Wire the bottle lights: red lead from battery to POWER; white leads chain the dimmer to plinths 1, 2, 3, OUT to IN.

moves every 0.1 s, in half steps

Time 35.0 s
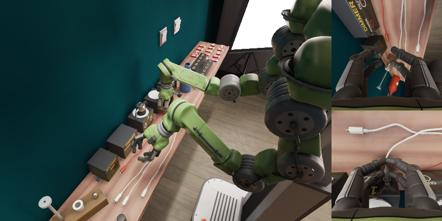C543 R504675448500600500456500410000t518492644i518505643m482512645r482488645e577625428 L478650356443582499561541433016t518516647i518484647m482484647r482516647e572642329

R502498499t500485504i500517504m500510502r500491502 L495518498475538481500t500490496i500515494m500514495r500486495
R502496499t500489503i500514504m500510502r500490502 L491522500474542477500t500499500i500501500m500501500r500499500
R502490499t500496501m500506501r500494501 L488524499475544476500t500502501i500497502
R502484499500502500500m500501500r500498500 L485522501478546477500
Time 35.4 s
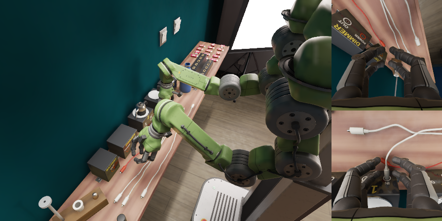C543 R504674448500600500456500410024t518479647i518520647m482521647r482478647e577625428 L475656356457590498541518411010t518514646i518488646m482487646r482513646e565638332

R504476498504508503500i500501500r500501500 L481522502481548478500i500496501
R508468498507516506500 L477520502483550477500
R516464497508526512500r500501500 L473516504484550476500r500501500
R523462498510534517500 L469514506485550478500
